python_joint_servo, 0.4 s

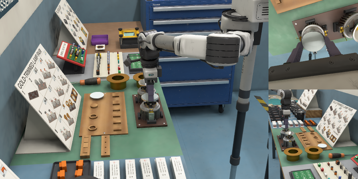R joints -66 104 91 136 81 79 115, 571 -13 111, -1 0 -100, -6 -100 0, 62. Torso joints 590. Base. Camera 766 1242 741, -10 -90 -43, -99 12 -2
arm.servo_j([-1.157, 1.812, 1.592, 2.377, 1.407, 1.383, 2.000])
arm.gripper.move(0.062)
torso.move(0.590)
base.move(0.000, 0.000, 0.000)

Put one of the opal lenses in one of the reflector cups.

arm.servo_j([-1.170, 1.833, 1.533, 2.370, 1.349, 1.409, 2.014])
arm.gripper.move(0.056)
